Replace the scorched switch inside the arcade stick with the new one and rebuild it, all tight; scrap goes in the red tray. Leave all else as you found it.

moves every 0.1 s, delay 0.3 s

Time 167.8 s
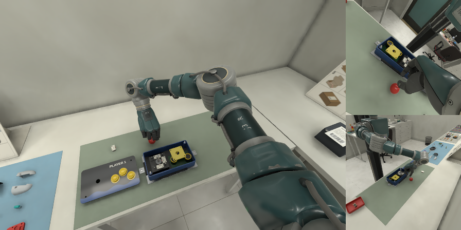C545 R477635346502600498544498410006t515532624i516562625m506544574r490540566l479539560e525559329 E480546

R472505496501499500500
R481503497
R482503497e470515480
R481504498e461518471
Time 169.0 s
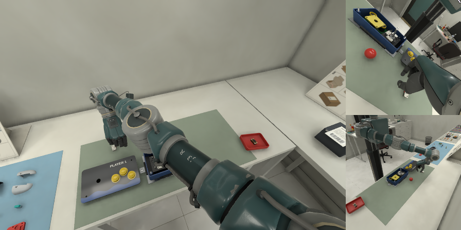C545 R445640343501600499546498411006t515532624i516562625m506544574r490540566l479539560e482573308 E480546

R500498497
hold
R500499496
hold
hold
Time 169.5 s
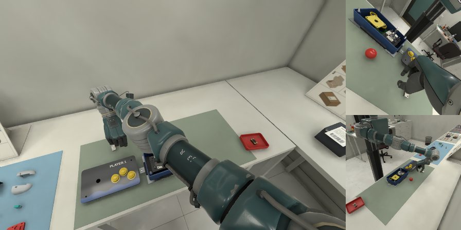C545 R445640343501600499546498411006t515532624i516562625m506544574r490540566l479539560e482573307 E480546

hold
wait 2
R503499498e508499507 B500501500
R504499498e514497511 B500502500
R506498499 B501504500
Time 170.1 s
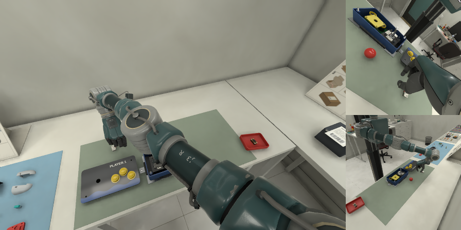C545 R444640343501600499546498411006t515532624i516562625m506544574r490540566l479539560e482573307 E480546

R507498499 B501506500
R509499500 B501508500
R510499500 B501510500
R512499500 B502511500
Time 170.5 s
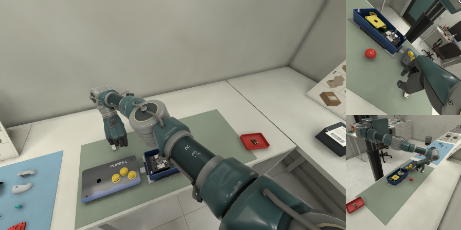C545 R445640343501600499546498411006t515532624i516562625m506544574r490540566l479539560e486572311 E480546

R512499500 B502513500
R513499501 B502514500
R515499501 B502515500
R516499501 B503515500
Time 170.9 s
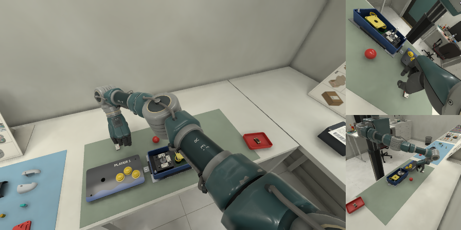C545 R450640344501600499546498411006t515532624i516562625m506544574r490540566l479539560e494570316 E480546

R516500502 B503516500
R516500502 B503516500
R517500501 B503517500
R517499501 B503517500
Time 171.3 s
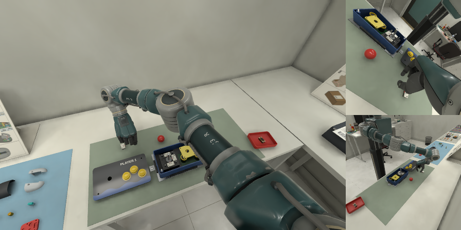C545 R456640345501600499546498411006t515532624i516562625m506544574r490540566l479539560e502569321 E480546

R517499502 B503517500
R516499502 B502517500
R516499502 B502516500
R515499502 B502516500
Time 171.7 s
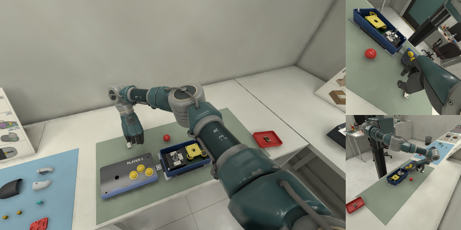C545 R463640346501600499546498411006t515532624i516562625m506544574r490540566l479539560e510568324 E480546

R514499502 B503515500
R513500501 B503514500
R512500501 B502512500
R511500501 B502511500
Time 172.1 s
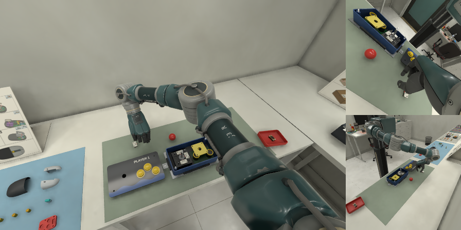C545 R469640348501600499546498411006t515532624i516562625m506544574r490540566l479539560e517567327 E480546

R510499500 B501510499
R507499499 B501508499
R506499500 B501506500
R504499500 B501504501
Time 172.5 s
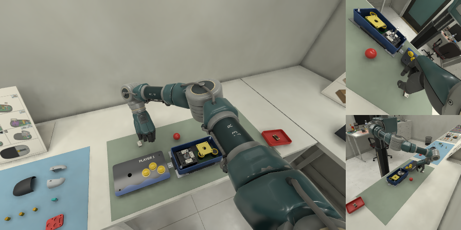C545 R474640349501600499546498411006t515532624i516562625m506544574r490540566l479539560e521566328 E480546

B501503500
R501500499
hold
R500499498
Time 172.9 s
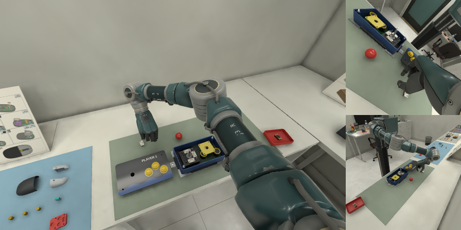C545 R476640349501600499546498411006t515532624i516562625m506544574r490540566l479539560e524566328 E480546

hold
hold
hold
R498494498
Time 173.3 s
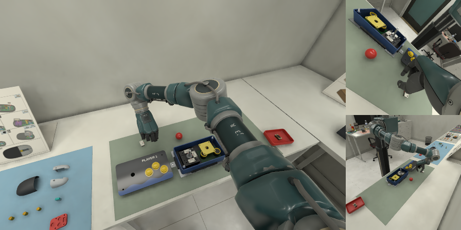C545 R477640349501600498546498411006t515532624i516562625m506544574r490540566l479539560e524566328 E480546

R495489498
R490491498
R485499497
R477508496
R472514496500499500500
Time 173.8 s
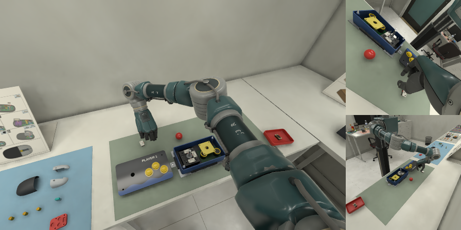C545 R475637349501600498546498411006t515532624i516562625m506544574r490540566l479539560e523565328 E480546

R474514496
R481512496
R490506497
hold
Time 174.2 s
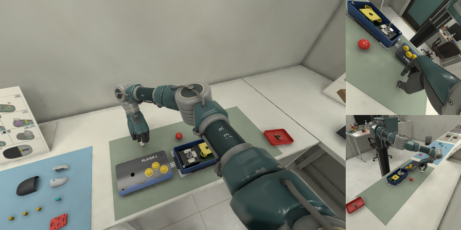C545 R466641348501600498547498412006t515532624i516562625m506544574r490540566l479539560e514568326 E480546

hold
hold
hold
R499501497
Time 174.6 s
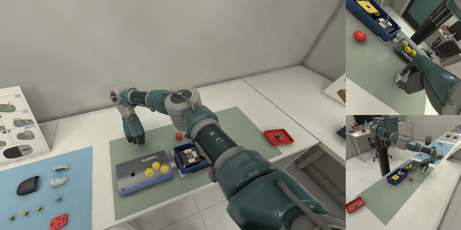C545 R462643347501600498547498412006t515532624i516562625m506544574r490540566l479539560e507570323 E480546

R499504496
R500505496500499500500
R500505497
R500504498
R500504499t500502500i500498500
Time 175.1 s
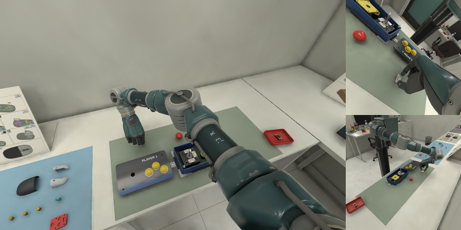C545 R462644347501600498547498412006t515532624i516562625m506544574r490540566l479539560e507571323 E480546

R500502499t500504500i500496500
Ri500496500
Rt500504500i501495500
Rt500501499i500498499
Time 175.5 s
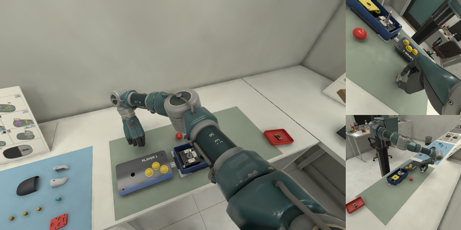C545 R462646347501600498548498412005t515532624i516562625m506544574r490540566l479539560e507572322 E480546

Rt500503499i500496499m500500498r500500498l500500498
Rm500500497r500500497
Rm500500497r500500497l500500498
Rm500500497r500501498l500501498
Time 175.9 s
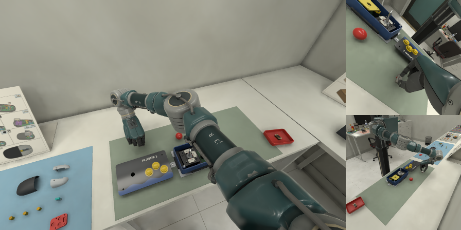C545 R462646347501600498548498412003t515534624i516559626m506544574r490540566l479539560e506572323 E480546

hold
hold
R500499498
R500495498
R500488498
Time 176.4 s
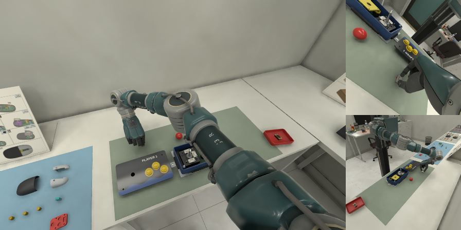C545 R462646347501600498548498412003t515534624i516559626m507544570r490541563l479540556e506572322 E480546

R500480498
R500470498t500504499i500497499m500500499r500500499
R500463498i500498499
R500466499t500499501i500500501m500500505r500499504l500499503
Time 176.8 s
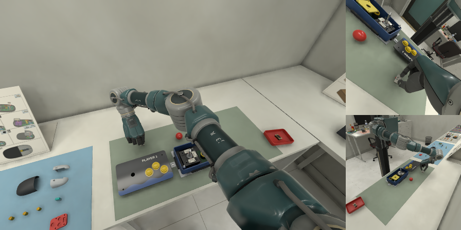C545 R462643347501600498548498412000t515536624i516557625m507544570r490541562l479540556e508571323 E480546

R499481498t500501501i500498501
Rt500502501i500497501
Rt500504500i501495499
R500500499t500505500
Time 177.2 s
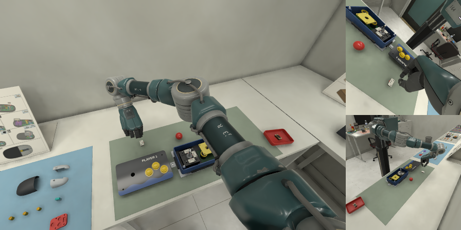C545 R462630347501600499548498412000t515537624i516555626m507544572r490540564l478539558e511563325 E480546

R500501498i500499500
R500508499500502500500t500498500i499504501
R499516499500504500500t500490500i499510500
R499523500500506500500t500487500i499513500
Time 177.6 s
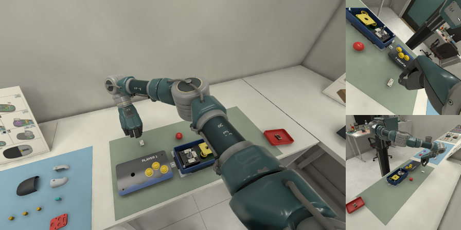C545 R462630347501600498547498412000t515540625i517552626m507544574r490540566l478539559e511563325 E480546

R499524499500507500500i499511499
R500521499501506500500
R500515499501504500500
R500507499
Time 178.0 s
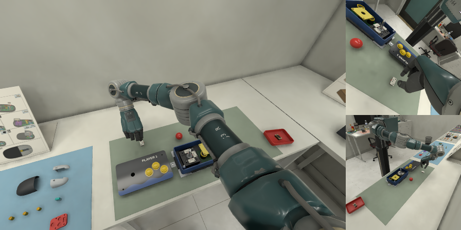C545 R462637347501600498542498409008t515530625i515563626m507544574r490540566l478539559e510566325 E480546

hold
hold
Rt500504500i500496500
Rt500506499i500495499m500500499r500500499
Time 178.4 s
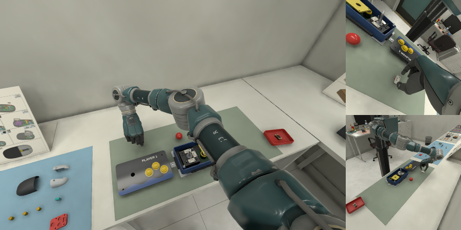C545 R462642347501600498537498407013t515527625i515566626m507544575r490540566l478539559e509570324 E480546

Rt500502500i500498500m500499500r499500500
Rt500501500i500499500r499500500
Rr500500501
hold
hold
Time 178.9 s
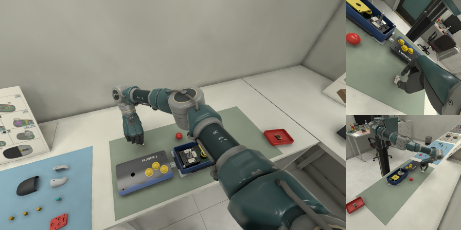C545 R462642347501600499537498407007t515531625i515563626m507543574r490540566l478539559e509570324 E480546

hold
hold
R500500498
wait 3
R500504498
R500507499
R500508499
R499505498
R500504498
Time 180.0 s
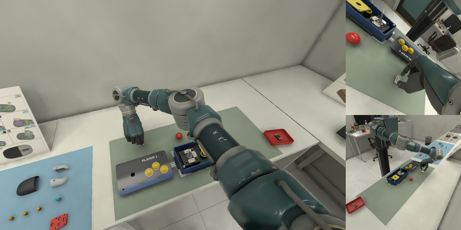C545 R462644347501600499537498407006t515531625i515563625m507543574r490540567l478539559e509571324 E480546

R500504498t500504500i500497500
Rt500506500i501495500
Rt500506500i501495500
Rt500506500i501494500
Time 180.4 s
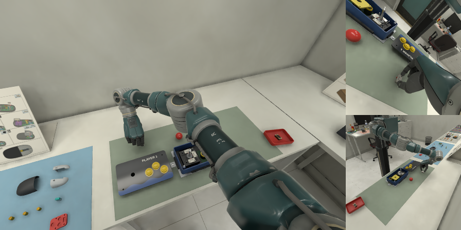C545 R462646347501600499537498407006t515532625i515562625m507543574r490540567l478539559e508572323 E480546

Rt501504498i501495498m500500499r500500499
Rt501505498i501495498m500500497r500500497l501500498
hold
Rm500500497r500500497l501500497
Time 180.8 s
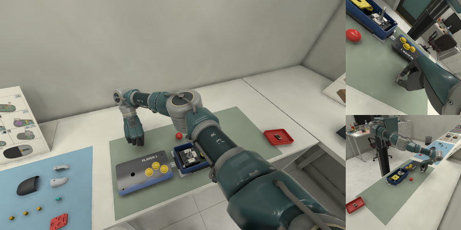C545 R462646347501600499537498407001t515536625i516560627m507543574r490540567l478539559e508573323 E480546

Rm500500497l500501498
hold
Rm500501498r500501498l500501499
hold
hold
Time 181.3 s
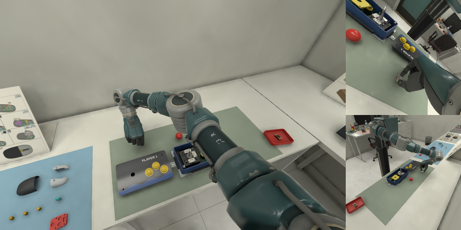C545 R462646347501600499537498407002t515535625i516560626m507543570r490540563l479540556e508573323 E480546

hold
R499500498
R499498498
R500497498
R500495498
R500493498
R500491498
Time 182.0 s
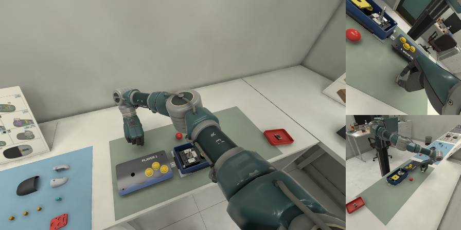C545 R462646347501600499537498407002t515535625i516560626m507544568r490541561l479540555e508572323 E480546

R500490498
R500487499
R500484499
R500481499
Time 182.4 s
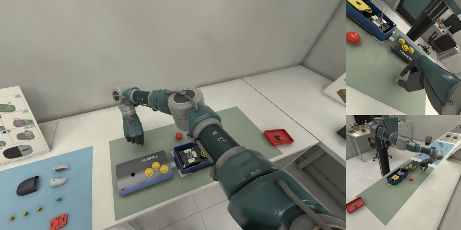C545 R462643347501600499537498407002t515535625i516560626m507544568r490541561l479540555e509571323 E480546

R500481498
R500480499
R500481498499500499500
R499482498
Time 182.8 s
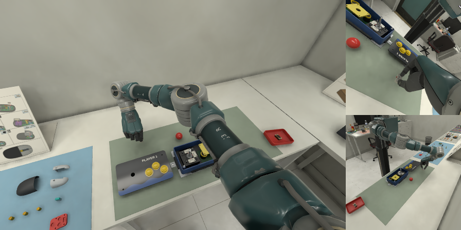C545 R462637347501600499537498407002t515535625i516560626m507544568r490541561l479540555e511568325 E480546

R499485498
R500490499
hold
hold
